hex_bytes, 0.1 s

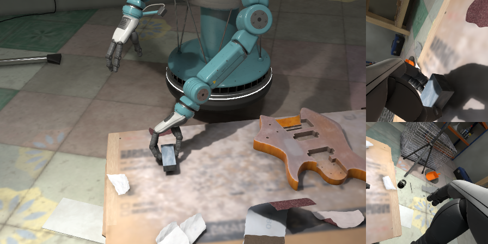R -198 699 1265, 0 100 0, -62 0 -78, 96, tips 15 -12 123, 21 106 124, 4 106 125. L -75 939 1087, 5 91 -42, 99 0 12, 34, tips 15 -23 124, 22 -72 125, 5 -72 125. Camera 1229, -2 60 80, 100 3 0

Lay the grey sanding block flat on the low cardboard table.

8008008008008008000008008008008008008008008008007DD9107E97D88017AECB5800800800800800800800800800
